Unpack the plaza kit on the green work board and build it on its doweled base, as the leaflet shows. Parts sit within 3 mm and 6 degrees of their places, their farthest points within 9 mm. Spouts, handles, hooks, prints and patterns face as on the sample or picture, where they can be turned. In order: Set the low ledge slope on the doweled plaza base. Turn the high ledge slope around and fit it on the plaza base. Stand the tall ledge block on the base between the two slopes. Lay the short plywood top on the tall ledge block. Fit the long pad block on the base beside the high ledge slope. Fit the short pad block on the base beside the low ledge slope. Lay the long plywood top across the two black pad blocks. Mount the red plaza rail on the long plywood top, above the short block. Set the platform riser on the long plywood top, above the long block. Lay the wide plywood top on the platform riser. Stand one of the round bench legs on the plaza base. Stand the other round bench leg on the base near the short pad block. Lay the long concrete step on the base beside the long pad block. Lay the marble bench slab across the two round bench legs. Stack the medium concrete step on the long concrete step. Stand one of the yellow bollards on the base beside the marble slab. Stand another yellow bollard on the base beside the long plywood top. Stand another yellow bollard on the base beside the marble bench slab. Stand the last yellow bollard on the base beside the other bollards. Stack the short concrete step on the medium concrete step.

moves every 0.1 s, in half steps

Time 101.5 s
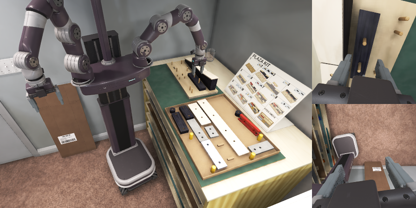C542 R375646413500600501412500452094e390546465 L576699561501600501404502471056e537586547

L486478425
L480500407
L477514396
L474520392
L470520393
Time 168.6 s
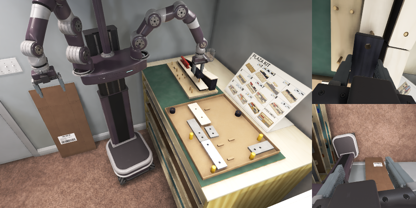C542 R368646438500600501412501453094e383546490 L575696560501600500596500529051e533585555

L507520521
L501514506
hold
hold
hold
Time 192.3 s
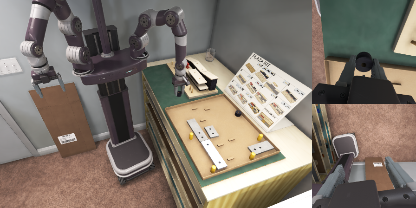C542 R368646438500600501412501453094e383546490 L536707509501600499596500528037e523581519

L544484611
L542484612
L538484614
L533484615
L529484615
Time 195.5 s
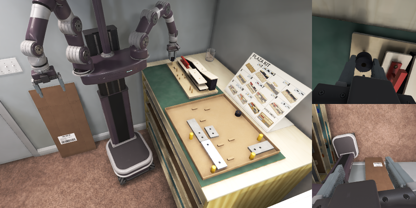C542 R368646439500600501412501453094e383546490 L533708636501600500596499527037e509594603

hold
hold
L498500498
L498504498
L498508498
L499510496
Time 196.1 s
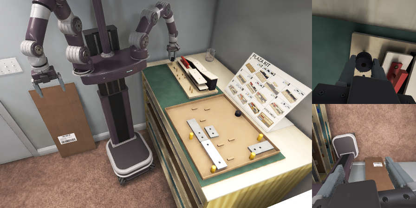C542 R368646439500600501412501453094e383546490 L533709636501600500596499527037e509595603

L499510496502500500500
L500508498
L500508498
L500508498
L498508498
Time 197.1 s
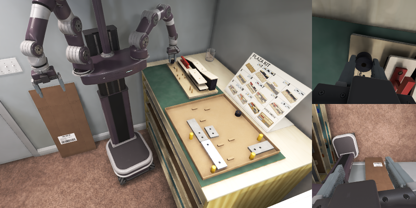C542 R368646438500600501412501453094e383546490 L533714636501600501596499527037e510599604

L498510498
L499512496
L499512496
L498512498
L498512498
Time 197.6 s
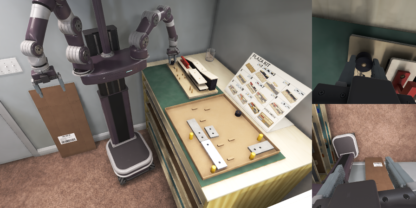C542 R368646439500600501412501453094e383546490 L533717636501600501596499527037e511601605

L499512496
L499512496
L498512498
L498512498
L499512496
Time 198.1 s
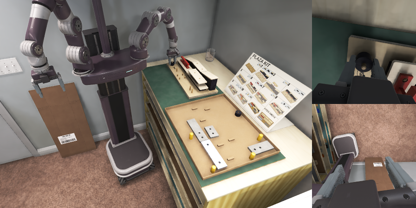C542 R368646438500600501412501453094e383546490 L533719636501600501596499527037e511603605

hold
L499508496
L499502496
L499500496
hold
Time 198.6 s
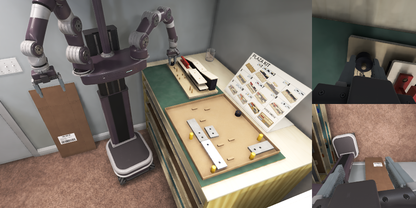C542 R368646439500600501412501453094e383546490 L533719636501600501596499527037e511603605

hold
L499500496498500500510
L499500496498500500508
L500498498
hold
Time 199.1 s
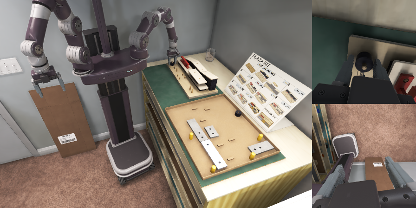C542 R368646439500600501412501453094e383546490 L533719636501600500596499527045e511603605

hold
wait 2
L498488498
L498478498
L498460498
L498444498
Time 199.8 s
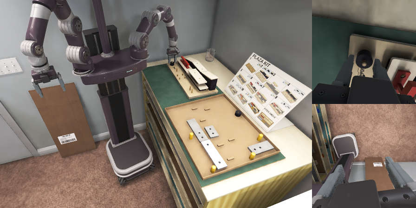C542 R368646439500600501412500453094e383546490 L533715636501600500596499527045e510600604

L500434498
L498438498
L500452498
L500470498
L500486498
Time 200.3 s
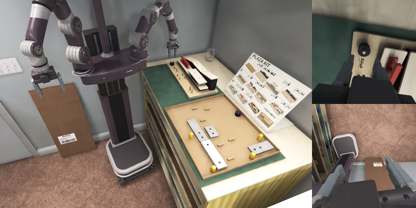C542 R368646438500600501412501453094e383546490 L533702636501600500596499527045e508589601

L498494498
hold
hold
B501500500
B506499500
B515497500
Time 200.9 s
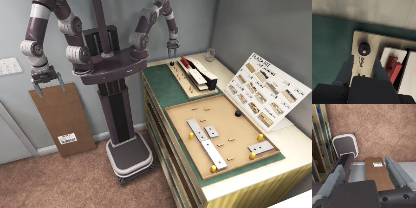C542 R368646438500600501412501453094e383546490 L533701636501600500596499527045e508589600

B526495501
B537493501
B547491501
B554490501
B560489501
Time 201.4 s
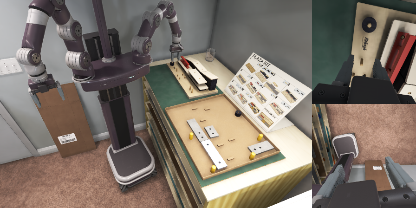C542 R375646417500600501412501453094e390546469 L539701615501600500596499528045e514589580

B565488501
B567487501
B567487501
B566487501
B563488501
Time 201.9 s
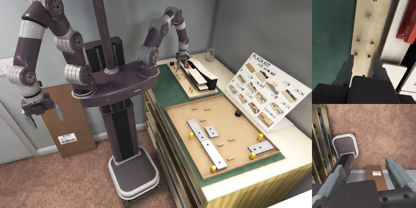C542 R386646383500600501412501452094e400546436 L549701582501600500596499528045e524589547

B558489501
B551490501
B542492501
L497500506500500500500 B532494501
B522496500
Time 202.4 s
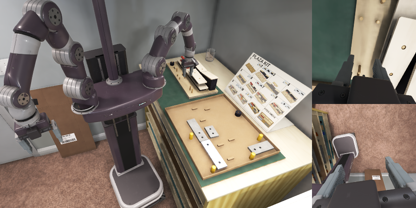C542 R394646358500600501412501452094e408546411 L557701557500600501596499528045e532589523

L497500506 B511498500
hold
hold
hold
hold
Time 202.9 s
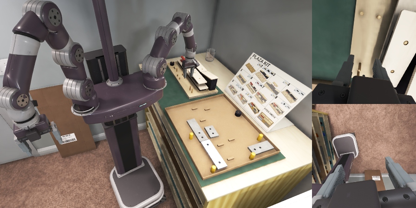C542 R395646357500600501412500452094e409546409 L557701556501600500596499528045e533589520

hold
hold
B504500499
B511500498
B514500498
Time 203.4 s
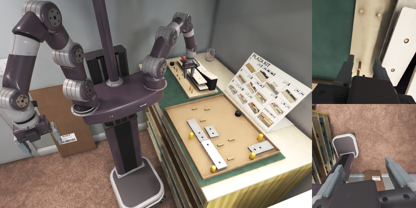C542 R395646356500600501412501452094e410546407 L558701555501600500596499528045e534589518

hold
hold
hold
hold
hold
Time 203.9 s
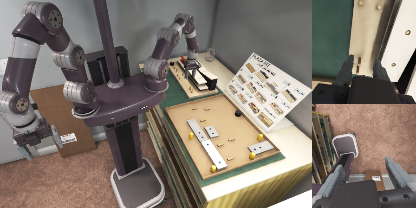C542 R396646353500600501412501452094e411546405 L560701551501600500596499528045e535589516

hold
hold
hold
hold
hold
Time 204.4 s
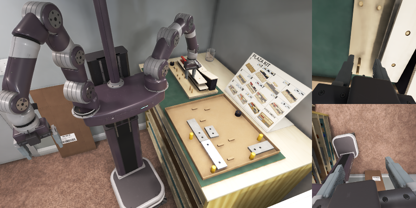C542 R396646353500600501412501452094e411546405 L560701551501600500596499528045e535589516

hold
L505498491500504500500
L517498478500510500500
L533500462502518500500
L549502446502524500500
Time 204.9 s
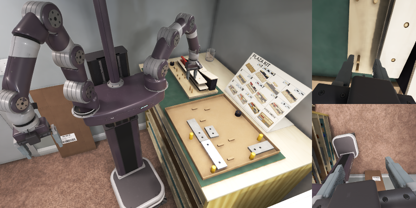C542 R396646353500600501412501452094e411546405 L563701548500600501598499521045e537589514

L563502432500532500500
L573504421500538500500
L575508417500540500500
L575512417498540500500
L575514417498540498500
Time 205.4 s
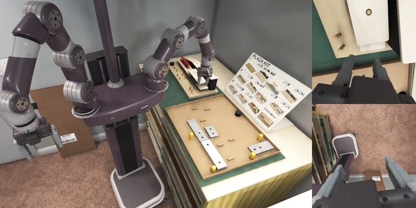C542 R396646353500600501412501452094e411546405 L582704528500600501599500488045e550590502

L575516417498540498500
L575516417500542498500
L575516417500540500500
L577516417500540500500
L577516417498540498500
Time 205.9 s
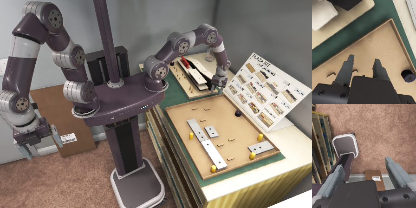C542 R396646353500600501412501452094e411546405 L602708506500600501588501453045e562596489

L575518419498540498500
L575516419498540498500
L575516419498540498500
L575516419500540498500
L568516428500536498500
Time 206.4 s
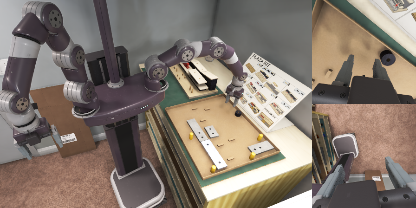C542 R397646353500600501412501452094e411546405 L622713485500600501566501425045e572609475

L556512439498530498500
L538508459498522498500
L523504475500514498500
L509500489
hold
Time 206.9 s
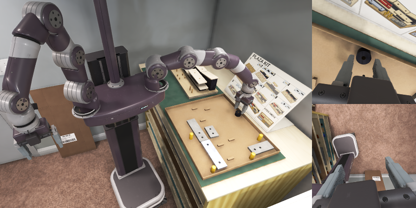C542 R397646353500600501412501452094e411546405 L632716474501600501552501414045e575618468

hold
hold
hold
L497498504
L497496504
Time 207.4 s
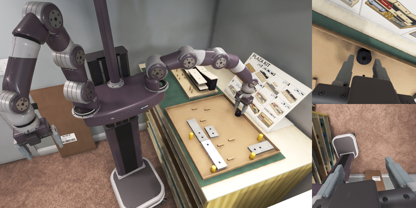C542 R397646353500600501412500452094e411546405 L632716475501600501552500414045e575618469

hold
hold
hold
L498510500498500500500
L496522497
L496528497
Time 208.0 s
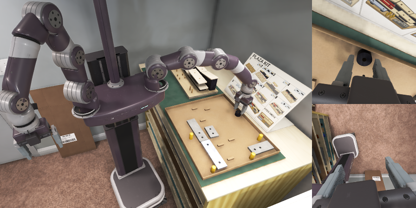C542 R397646353500600501412501452094e411546405 L632718475501600500552500415045e575620469

L498526498500500500500
L498520500
L498510500
L498504500
hold
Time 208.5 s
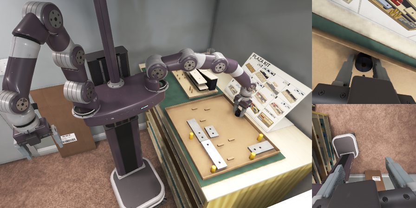C542 R397646353500600501412501452094e411546405 L632723475501600500552500415045e575625469

hold
L498496500500500500460
L498498500500500500460
L498498500500500500463
hold
hold
